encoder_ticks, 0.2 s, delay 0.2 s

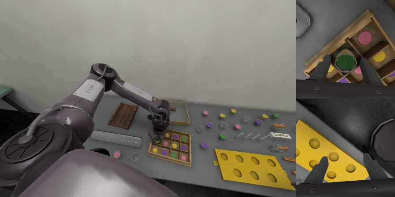R joints 96 74 -108 97 -78 0 43, 439 -425 1015, 0 0 -100, -93 36 0, 70. L joints 83 36 -116 106 -63 -14 41, 391 143 902, 0 1 -100, 89 -46 0, 58. Torso joints 857. Base. Head 32 46. Camera 124 41 1568, 58 37 -73, 54 -84 0
3140,2894,819,3147,1166,2049,2538,70,2992,2459,730,3260,1333,1886,2516,58,857,0,0,2048,2417,2575

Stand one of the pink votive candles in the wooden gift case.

3137,2888,820,3148,1168,2046,2551,58,2997,2462,732,3265,1329,1888,2518,58,857,0,0,2048,2417,2575
